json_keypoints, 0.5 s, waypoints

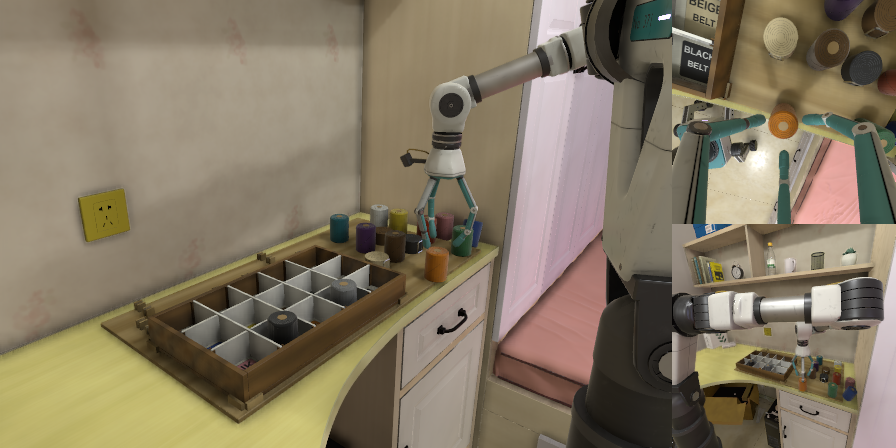R 257 -505 103, 0 0 -100, -58 -81 0, 60, tips 0 -37 200, 31 18 199, -31 18 199. Base. Camera 199 515 494, 26 -91 -34, -96 -28 0
{"arm": {"points": [256.9, -504.6, 223.1, 280.3, -472.5, 103.0, 233.7, -537.3, 103.2], "thumb": [0.0, -36.7, 199.7], "index": [31.5, 18.0, 199.4], "middle": [-31.1, 18.2, 199.2]}, "base": [0.0, 0.0, 0.000]}

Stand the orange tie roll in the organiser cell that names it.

{"arm": {"points": [257.9, -503.8, 190.8, 281.3, -471.7, 70.8, 234.7, -536.4, 70.9], "thumb": [0.0, -37.1, 199.8], "index": [31.4, 17.9, 199.5], "middle": [-31.4, 18.2, 199.2]}, "base": [-0.1, 0.0, 0.000]}
